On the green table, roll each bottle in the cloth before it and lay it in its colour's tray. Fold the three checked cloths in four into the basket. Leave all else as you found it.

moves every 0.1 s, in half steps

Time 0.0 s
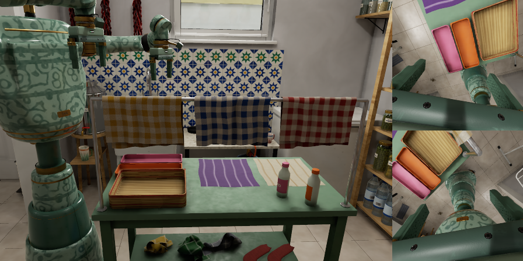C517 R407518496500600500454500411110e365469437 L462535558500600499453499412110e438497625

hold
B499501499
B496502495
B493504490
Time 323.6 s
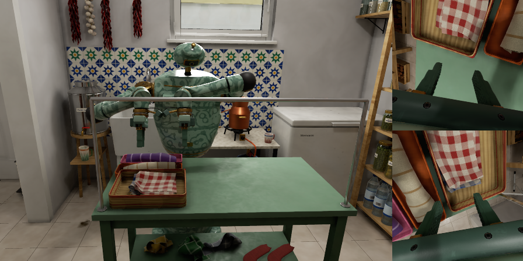C517 R442604528502594466505466406056e379580573 L488604529501594465495535594056e557537563

R507448513 L591448517
R505448510500500500508 L593448519502500498508
R505448510 L591450517
R505454510500500500508 L581454514502500500508
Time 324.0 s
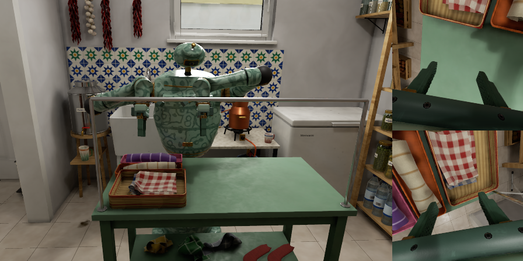C517 R443593530502594466505466406072e379570571 L508593533501594465496535594072e577531571

R505462508 L567462513
R504472506 L549472512
R500484504e504494496 L528484506
Re502504498
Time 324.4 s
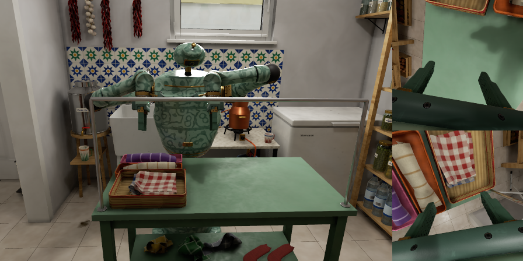C517 R444587532501594466505465406080e380565570 L519587535501594466496534594080e587529577

R500500500 L500498500
hold
hold
hold
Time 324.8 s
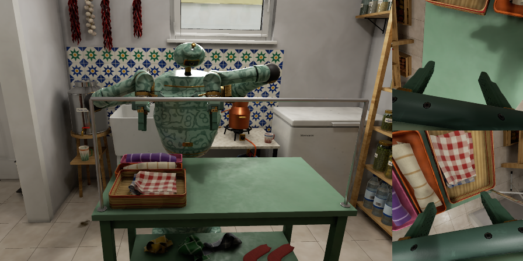C517 R444587532502594466505466406080e380565570 L519586535501594466496534594080e587529577

hold
hold
hold
hold
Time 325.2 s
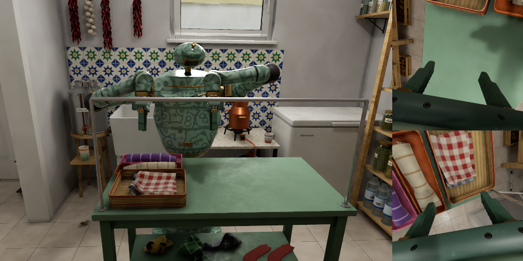C517 R444587532502594466505466406080e380565570 L519586535501594466496534594080e587529577

done
